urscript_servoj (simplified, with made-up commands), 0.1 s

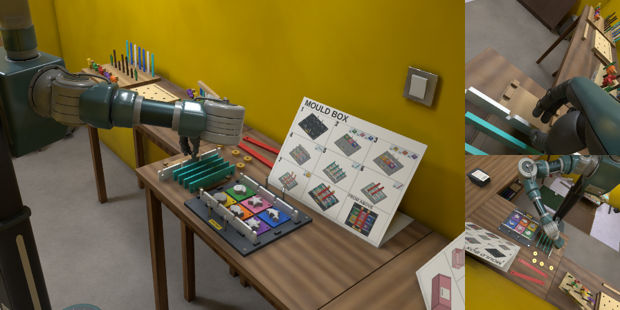R joints 77 58 -99 101 106 -43 -46, 492 -136 64, 0 0 -100, 23 97 0, 15, tips 15 32 124, 24 62 126, 7 61 125, -10 40 66, -21 39 60. Torso joints 707. Base. Camera -521 -1031 833, 71 50 -50, 59 -81 2
servoj([1.3504, 1.0051, -1.7228, 1.7628, 1.8542, -0.7507, -0.8054])
rq_move(215)
set_thumb([0.015, 0.032, 0.124])
set_index([0.024, 0.062, 0.126])
set_middle([0.007, 0.061, 0.125])
set_ring([-0.010, 0.040, 0.066])
set_little([-0.021, 0.039, 0.060])
set_torso([0.707])
set_base([0.000, 0.000, 0.0000])

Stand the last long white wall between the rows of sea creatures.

servoj([1.3413, 1.0017, -1.7243, 1.7592, 1.8499, -0.7423, -0.8076])
rq_move(214)
set_little([-0.021, 0.039, 0.059])
set_base([0.000, 0.000, 0.0004])
